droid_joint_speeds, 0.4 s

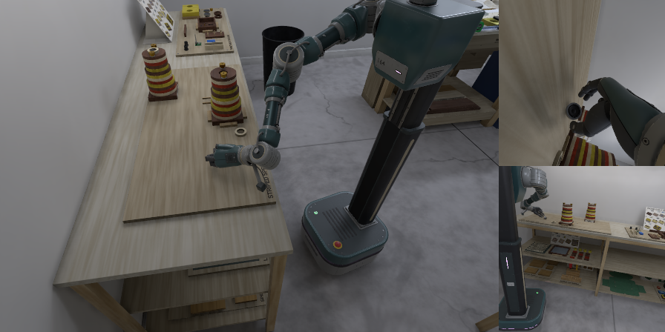R joints 75 -3 -117 51 35 -94 57, 649 -77 912, -8 -84 -53, 99 -10 1, 55, tips 15 12 124, 24 82 125, 7 82 125, -10 40 66, -22 39 60. Torso joints 784. Base. Camera 810 627 1584, -24 -66 -71, -93 36 -1

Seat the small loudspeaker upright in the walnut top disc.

[-0.07, 0.10, 0.09, 0.05, -0.14, 0.01, -0.01, 0.42, 0.000, 0.000, 0.000, 0.000, 0.000, 0.000, 0.000, 0.000, 0.000, 0.000, 0.000, 0.000, 0.000, 0.000, 0.000, 0.000, 0.000, 0.000, 0.000]
